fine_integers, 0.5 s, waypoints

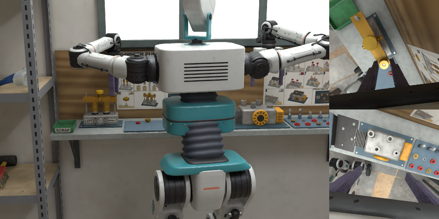R 311 -402 221, 0 0 -100, 0 -100 0, 128. L 527 296 162, 0 0 -100, 88 -47 0, 34. Base. Camera -1679 457 631, 95 -18 -25, -19 -98 -1
31126,-40151,22102,-31416,-3,0,12800,52693,29573,16156,26924,16169,-15,3410,0,0,0

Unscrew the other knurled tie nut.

31126,-40151,22101,-31416,-3,0,12800,52690,29624,16058,31391,-12,-15,3410,26,-1,6
